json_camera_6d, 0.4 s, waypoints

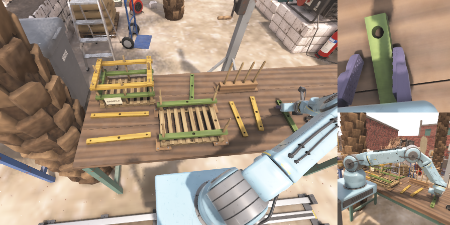R 670 -34 929, -4 -6 100, 100 -5 4, 41. Base. Head -6 54. Camera 756, 0 -58 -81
{"arm": {"position": [0.670, -0.034, 0.929], "rotation": [-0.052, -0.997, -0.058, 0.998, -0.054, 0.041], "gripper": 0.041}, "base": [0.000, 0.000, 0.000], "head": [-0.100, 0.950]}

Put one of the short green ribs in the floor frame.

{"arm": {"position": [0.668, -0.033, 0.930], "rotation": [-0.053, -0.997, -0.058, 0.998, -0.055, 0.042], "gripper": 0.017}, "base": [0.000, 0.000, 0.000], "head": [-0.100, 0.950]}
